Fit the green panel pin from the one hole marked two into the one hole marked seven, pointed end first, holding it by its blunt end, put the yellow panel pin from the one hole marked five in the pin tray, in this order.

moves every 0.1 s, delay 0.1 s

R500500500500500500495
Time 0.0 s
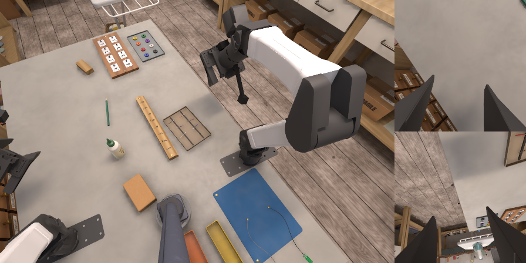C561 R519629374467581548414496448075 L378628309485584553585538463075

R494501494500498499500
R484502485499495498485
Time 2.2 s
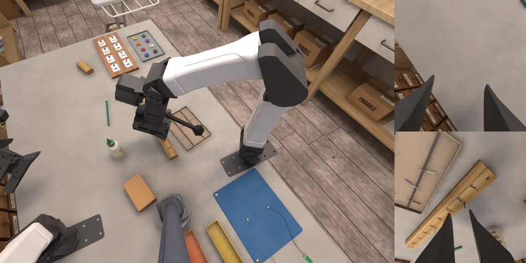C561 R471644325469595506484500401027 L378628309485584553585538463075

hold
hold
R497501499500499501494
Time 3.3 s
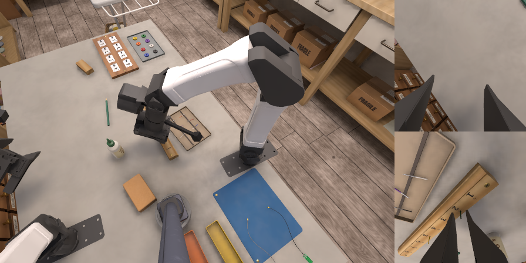C561 R469650323467594506484500401018 L378628309485584553585538463075

hold
hold
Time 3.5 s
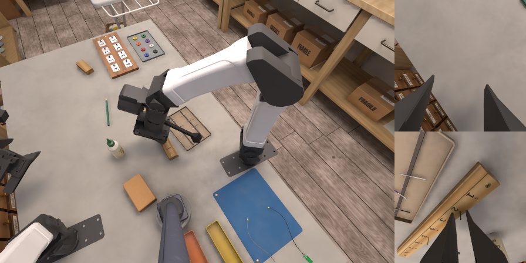C561 R468651324466594506484500401018 L378628309485584553585538463075

hold
hold
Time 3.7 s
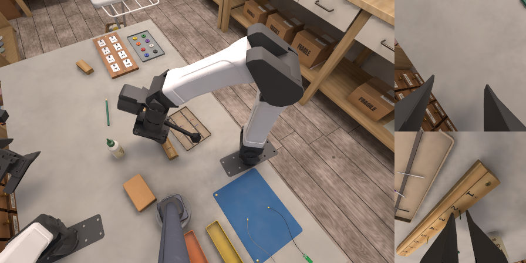C561 R468651324465594506484500401018 L378628309485584553585538463075

R498501501500501501497
R497501501500500501495
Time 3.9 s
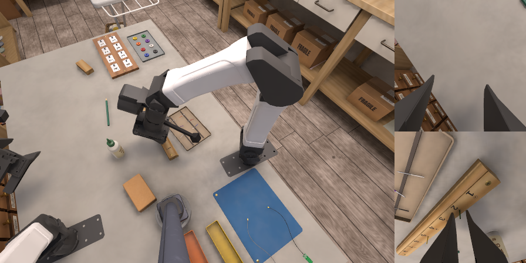C561 R468651324465594506484500401018 L378628309485584553585538463075

hold
R497501501500500501487
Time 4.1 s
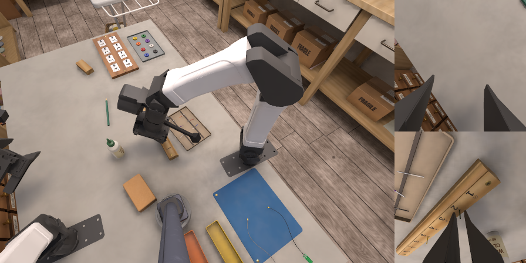C561 R468651324465593506484500401013 L378628309485584553585538463075

hold
hold
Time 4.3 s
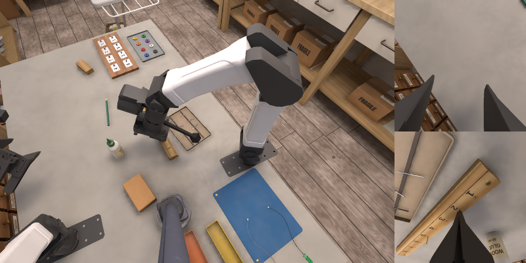C561 R468651324465593506484500401000 L378628309485584553585538463075

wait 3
R499497500
R500494500500500500500
R501490501
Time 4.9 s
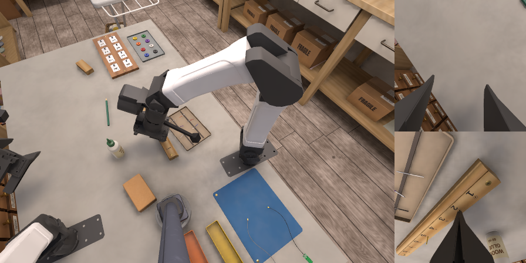C561 R468651324465593506484500401000 L378628309485584553585538463075

R501487501
R501484500
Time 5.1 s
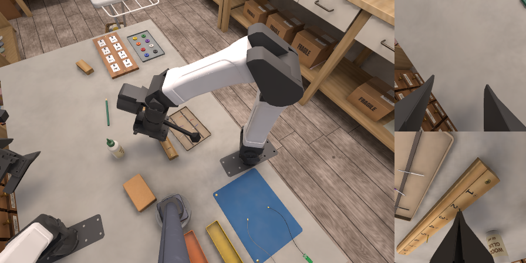C561 R468650324465593506483500401000 L378628309485584553585538463075

R501482500
R499477503
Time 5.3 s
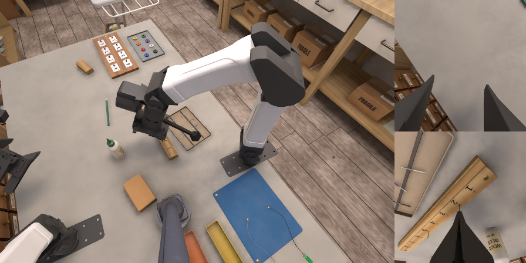C561 R467647324465593506483500401000 L378628309485584553585538463075

R497474510499501499500
R490477524499503498500
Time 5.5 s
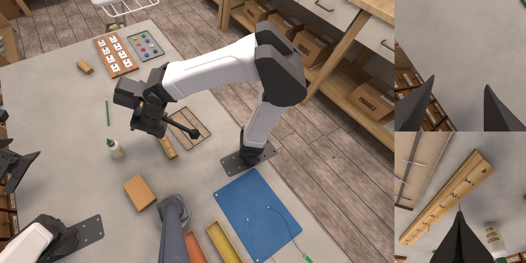C561 R466644324463593506483500401000 L378628309485584553585538463075

R482484538499505497500
R476493548499508496500
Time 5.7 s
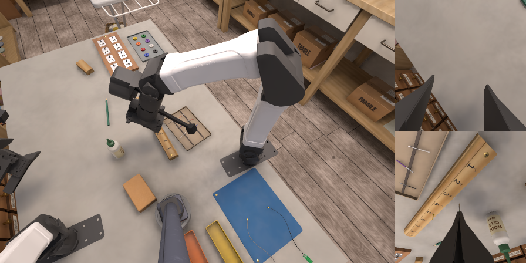C561 R464640328463592507480500402000 L378628309485584553585538463075

R472498554499510497500
R470500555499511497500
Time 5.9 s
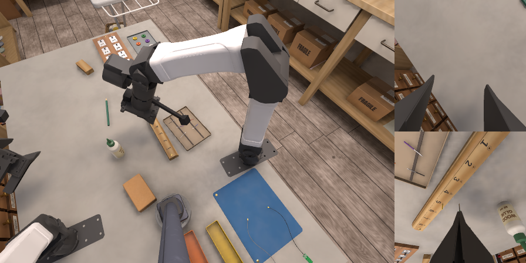C561 R459638336464593509475500403000 L378628309485584553585538463075

R470500555499511498500
R472503549499509498500
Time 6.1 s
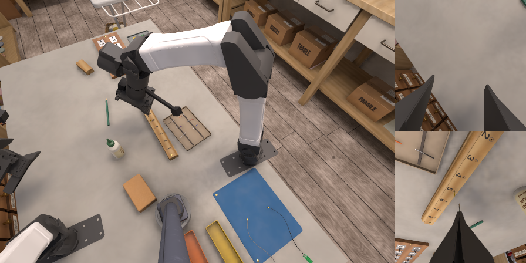C561 R454638345465593512469500405000 L378628309485584553585538463075

R478506540498506498500
R486513526498504498500
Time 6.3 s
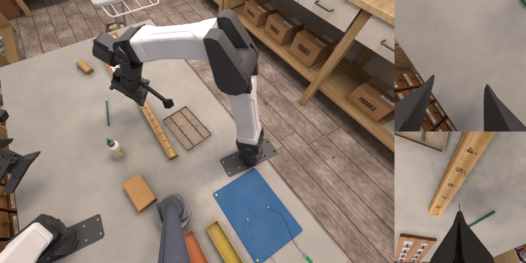C561 R448638354465593514463500407000 L378628309485584553585538463075

R492517514
R497515505499500499500
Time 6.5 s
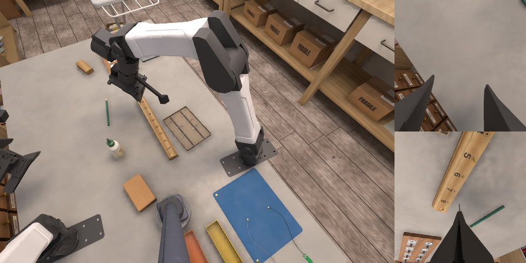C561 R446640359466593515461500408000 L378628309485584553585538463075

hold
hold
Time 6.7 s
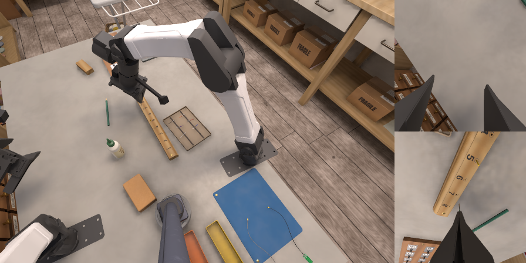C561 R446642359468594514460500408000 L378628309485584553585538463075

hold
hold
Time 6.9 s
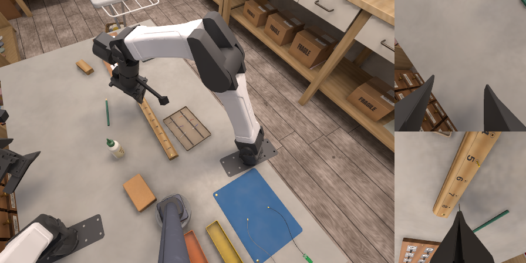C561 R446643359468594514460500408000 L378628309485584553585538463075

hold
R499503502
R500506503500499502500
R500509503
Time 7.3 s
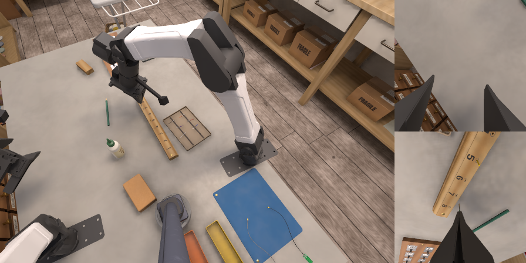C561 R446643359467593514460500408000 L378628309485584553585538463075

R499509503
R497506502501499503500
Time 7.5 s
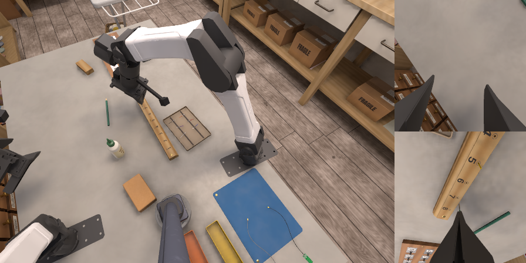C561 R447644360468594514460500408000 L378628309485584553585538463075

R496504502
hold
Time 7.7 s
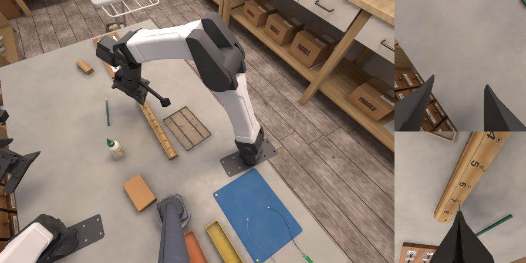C561 R447646360468594514460500408000 L378628309485584553585538463075

hold
hold
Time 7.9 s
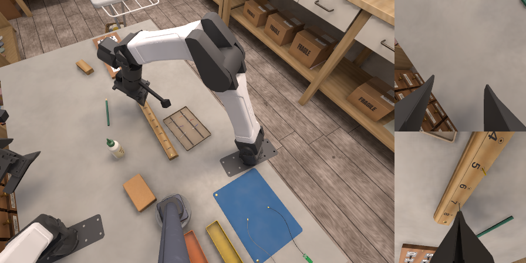C561 R447647360467593514460500408000 L378628309485584553585538463075

hold
hold
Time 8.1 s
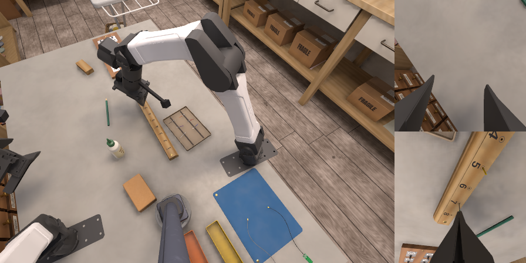C561 R447647360467593514460500408000 L378628309485584553585538463075

hold
R498500500500500501500
R498503499500501501500
R498503499500501500500
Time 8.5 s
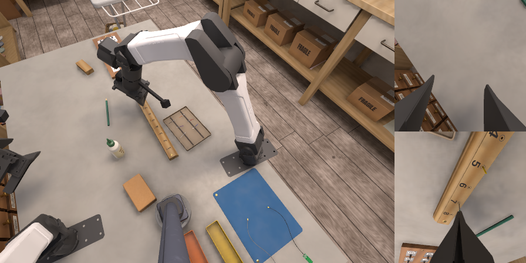C561 R447647360467593515460500408000 L378628309485584553585538463075

R498501500
R497500501
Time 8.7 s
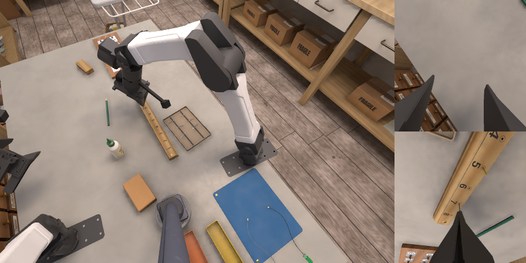C561 R447647360467593514460500408000 L378628309485584553585538463075

R497501502
R498502501
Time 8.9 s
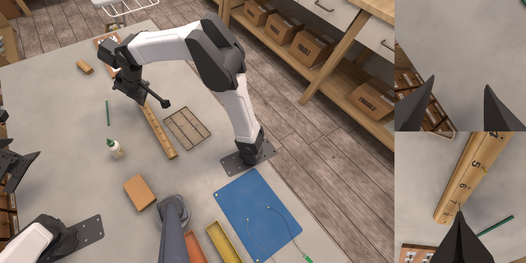C561 R447647360467593515460500408000 L378628309485584553585538463075

R499503500500501501500
R499503500
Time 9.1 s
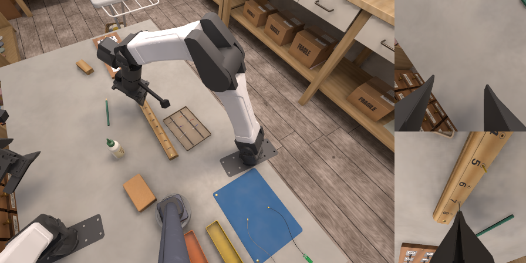C561 R446647360467593515460500408000 L378628309485584553585538463075

hold
hold
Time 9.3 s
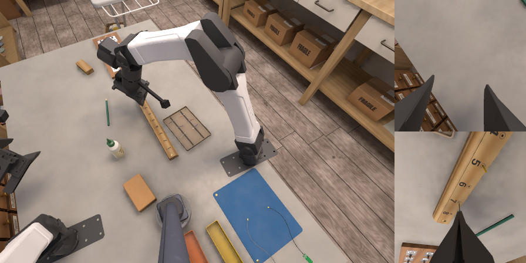C561 R446647360466593515460500408000 L378628309485584553585538463075

R503504499499500499500
R507505497499500497500
R508506496498500496500
R509506495498500495500
R511507495
R511507495497500494500
R510508495
R509509496498500495500
R508509496
hold
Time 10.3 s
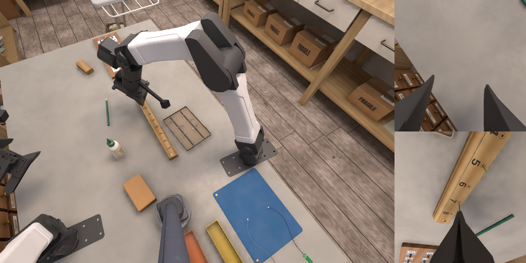C561 R446648360466593515460500408000 L378628309485584553585538463075

hold
R507502497499500497500
R505497497500500499500
R505496497
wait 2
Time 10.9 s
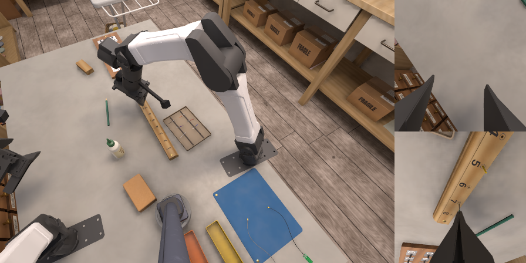C561 R447647360466593515460500408000 L378628309485584553585538463075

hold
hold
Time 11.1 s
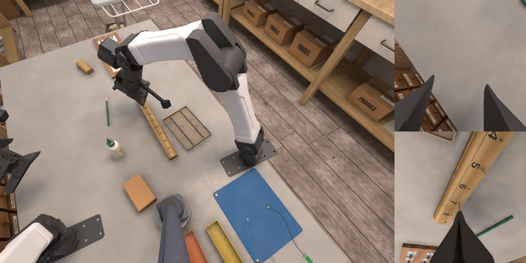C561 R447647359467593515460500408000 L378628309485584553585538463075

R499498501501500501500
R496497503501499502500
R496498503
R496499503
R496500502
R496501502
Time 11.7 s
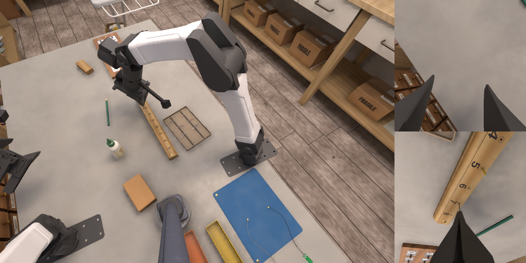C561 R447647360466593515460500408000 L378628309485584553585538463075

R496502502501499501500
R496502502501499501500
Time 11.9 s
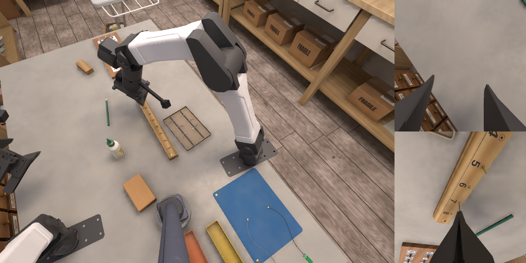C561 R447647360466593515460500408000 L378628309485584553585538463075

R496503503
R496504503
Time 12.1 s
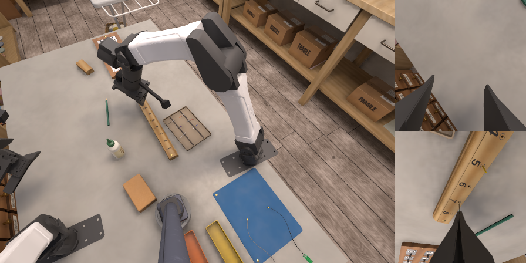C561 R446647360466593515460500408000 L378628309485584553585538463075

hold
R497503502
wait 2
R500499501500499500500
R502497500
R502496500
hold
R502497499500499499500
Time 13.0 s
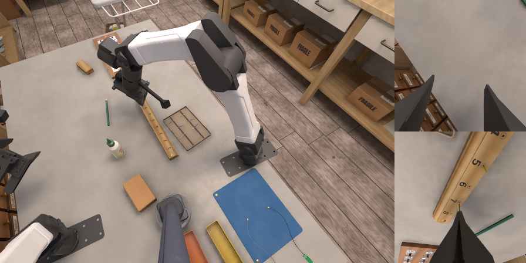C561 R447647360466593515460500408000 L378628309485584553585538463075

hold
hold
hold
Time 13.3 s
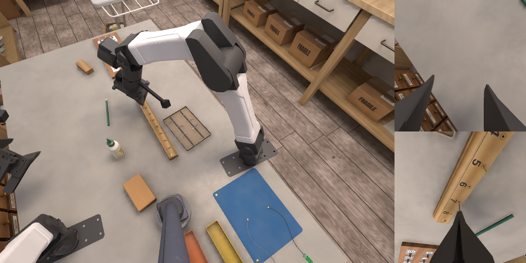C561 R447647360466593515461500408000 L378628309485584553585538463075

hold
R502501499499500499500
R503503498499501499500
R504504498
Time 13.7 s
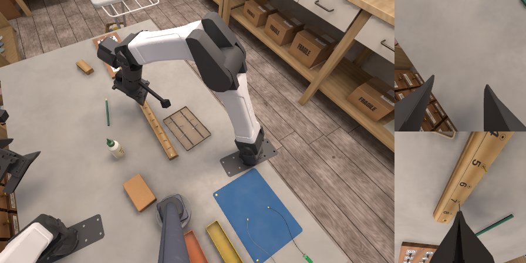C561 R447647360466593515461500408000 L378628309485584553585538463075

R504505497499501498500
R503505498
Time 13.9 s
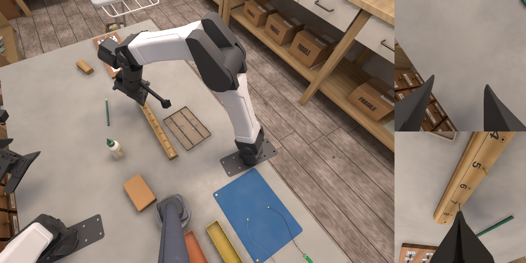C561 R447647360467593515461500408000 L378628309485584553585538463075

R503506498499501498500
R503508499
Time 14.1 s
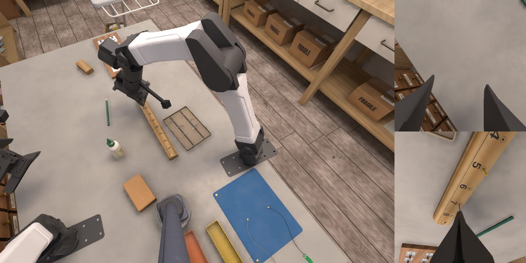C561 R447648360466593515461500408000 L378628309485584553585538463075

R502509499
hold
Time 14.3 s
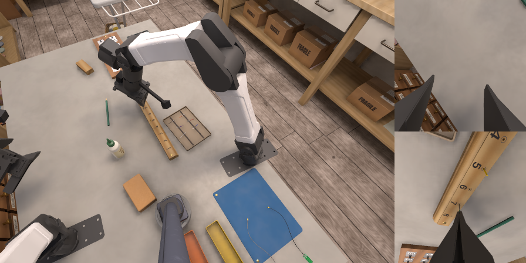C561 R447648360467593515460500408000 L378628309485584553585538463075

hold
hold
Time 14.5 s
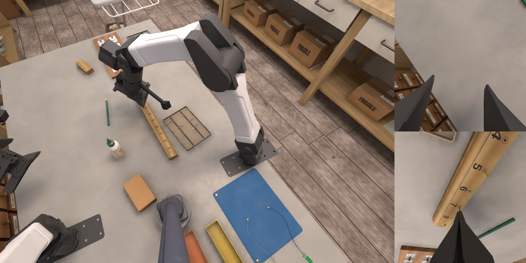C561 R447649360467593514460500408000 L378628309485584553585538463075

hold
R500504499500501499500
R499505500501500500500
R498507500502500500500
